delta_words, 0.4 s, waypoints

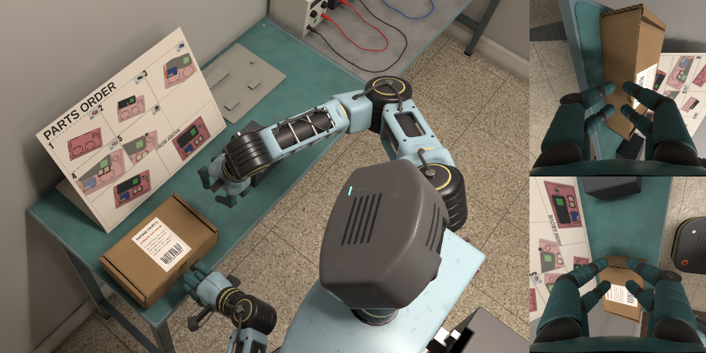R -30 1069 609, -25 94 23, 69 34 -63, 23, tips 19 -20 132, 19 19 131, -19 19 132, -19 -18 131. L -87 1189 444, -61 58 55, -43 -82 39, 9, tips 19 14 130, 19 -11 130, -19 -12 130, -19 12 130. Base. Camera 1247, 5 86 51, 100 -6 0

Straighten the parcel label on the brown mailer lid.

R left 1 up 6 near 1 open 25t500489500i500513500m500513500r500486500 L left 33 up 42 near 83 tipaway 0 open 37t500517501i500480501m500481501r500519502 B500500500
